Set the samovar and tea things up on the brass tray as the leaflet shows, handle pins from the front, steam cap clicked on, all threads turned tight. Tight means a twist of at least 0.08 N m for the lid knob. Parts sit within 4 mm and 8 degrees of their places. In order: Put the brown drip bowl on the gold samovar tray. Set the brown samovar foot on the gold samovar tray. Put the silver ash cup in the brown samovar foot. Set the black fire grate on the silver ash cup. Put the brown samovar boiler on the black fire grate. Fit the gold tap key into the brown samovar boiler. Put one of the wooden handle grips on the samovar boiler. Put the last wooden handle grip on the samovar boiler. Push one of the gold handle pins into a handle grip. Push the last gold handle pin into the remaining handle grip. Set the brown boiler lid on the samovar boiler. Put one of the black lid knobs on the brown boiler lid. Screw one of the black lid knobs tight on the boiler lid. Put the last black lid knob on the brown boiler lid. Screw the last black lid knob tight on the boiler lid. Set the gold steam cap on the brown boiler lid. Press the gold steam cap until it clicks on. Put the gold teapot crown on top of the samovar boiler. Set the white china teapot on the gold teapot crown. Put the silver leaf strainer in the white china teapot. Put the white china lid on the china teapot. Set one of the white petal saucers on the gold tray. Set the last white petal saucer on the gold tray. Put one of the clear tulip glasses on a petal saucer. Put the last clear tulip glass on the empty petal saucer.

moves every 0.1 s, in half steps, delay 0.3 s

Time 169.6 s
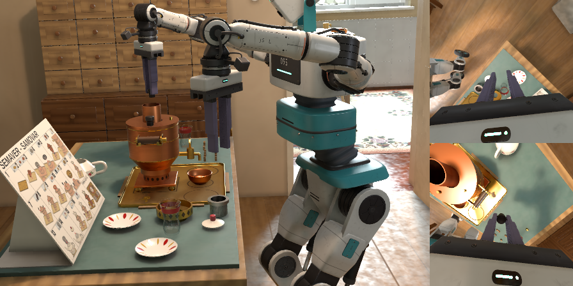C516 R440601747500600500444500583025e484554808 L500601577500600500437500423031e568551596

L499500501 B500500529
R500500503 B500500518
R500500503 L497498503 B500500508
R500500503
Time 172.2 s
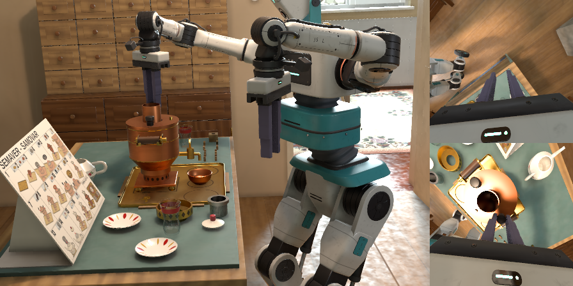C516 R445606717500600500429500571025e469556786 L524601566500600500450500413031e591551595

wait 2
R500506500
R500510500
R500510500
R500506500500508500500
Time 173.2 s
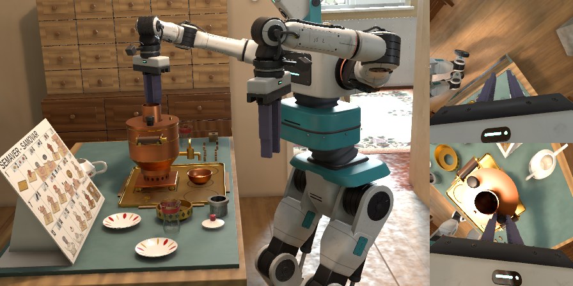C516 R445609717500600500431500572025e469557787 L524601566500600500450500413031e591551595

R500506500499606499500
R500506500499606499500
R500506500500606500500e503488500
R500506500500606500500
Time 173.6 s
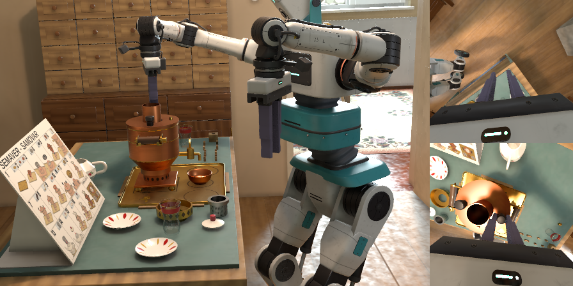C516 R445609717499600500492500600025e470555787 L524601566500600500450500413031e591551595

R500506500499606499500
R500506500499606499500
R500506500500606500500e504488502
R500506500500606500500
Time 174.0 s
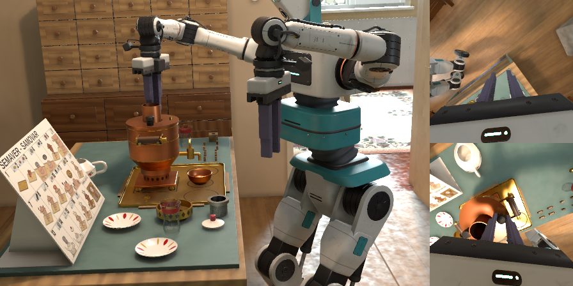C516 R445609717499600500565500576025e470553787 L524601566500600500450499413031e591551595

R500506500500606500500
R500506500500606500500
R500506500500606500500
R500504500500606500500e506486500
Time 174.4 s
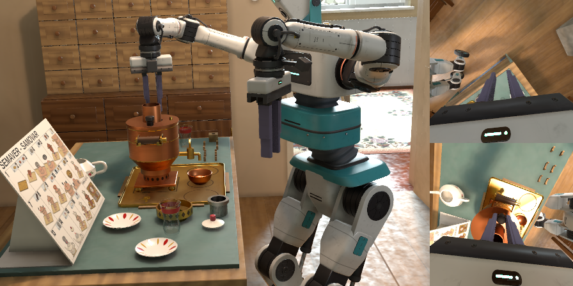C516 R445609717500600500600500508025e471551787 L524601566500600500450500413031e591551595

R500504500500606500500
R500504500500606500500
R500504500499606499500
R500504500499606499500e506486500
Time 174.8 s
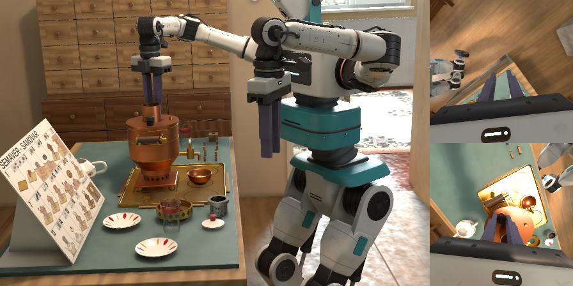C516 R445609717499600500576500435025e472549787 L524601566500600500450500413031e591551595

R500504500500606500500
R500504500500606500500
R500504500500606500500
R500504500500606500500
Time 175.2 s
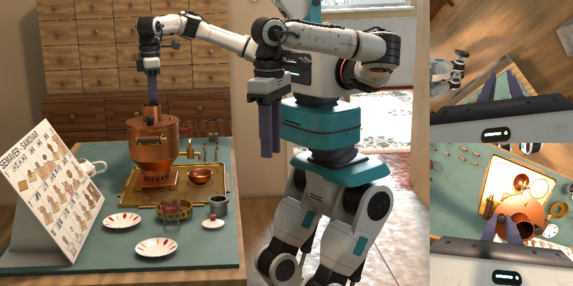C516 R445609717500600500508500400025e473547787 L524601566500600500450500413031e591551595

R500504500500606500500e509482498
R500504500500604500500
R500504500500604500500
R500504500500598500500
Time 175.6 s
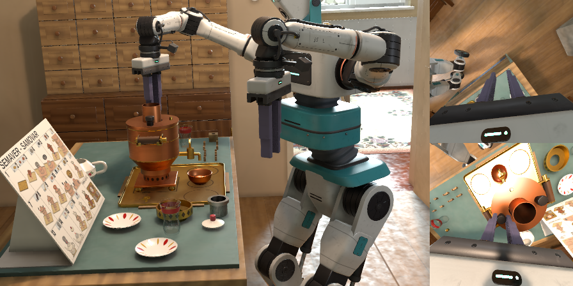C516 R445609717500600500434500425025e474544786 L524601566500600500450500413031e591551595

R500504500500562500500
R500504500500524500500
hold
hold
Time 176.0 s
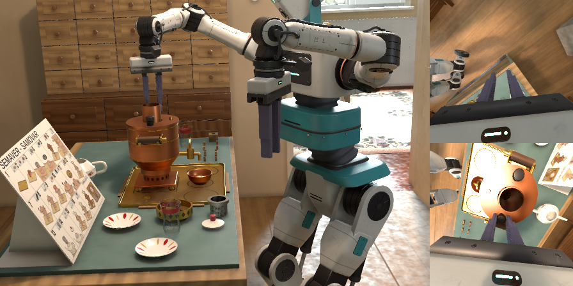C516 R445609717500600500400500491025e475541786 L524601566500600500450500413031e591551595

R500504500500498500510
R500504500500498500506
hold
hold
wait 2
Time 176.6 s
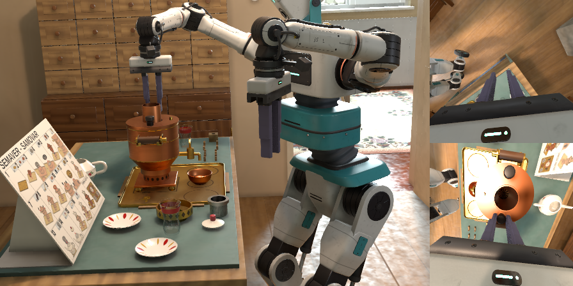C516 R445609717500600500400500501025e476540786 L524601566500600500450500413031e591551595

R500494500
R500476500
R500456500
R501450499
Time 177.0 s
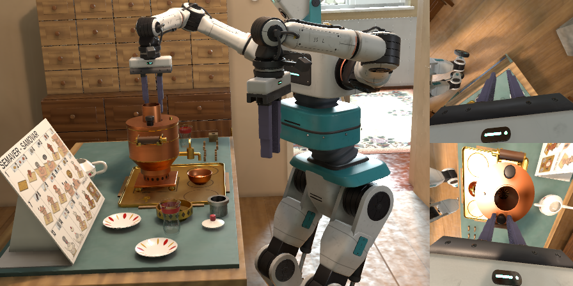C516 R445609717500600500400500501031e475541786 L524601566500600500450500413031e591551595

R501458499500494500503
R500476500500454500500
R499492501500414500500e496506501
R499502501500396500500e494510503
